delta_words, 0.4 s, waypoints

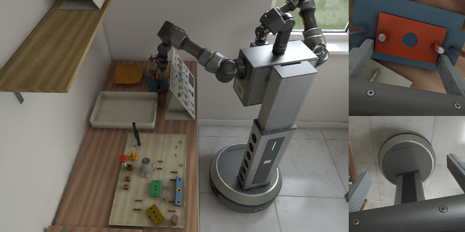R 529 1069 1514, 0 100 0, 98 0 22, 110. L -136 1175 1503, -24 97 -8, -32 0 95, 92. Base. Camera 2063, -2 73 68, 100 2 0

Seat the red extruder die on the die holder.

R right 0 L left 1 down 1 near 1 tipaway 1 open 9 B500500501
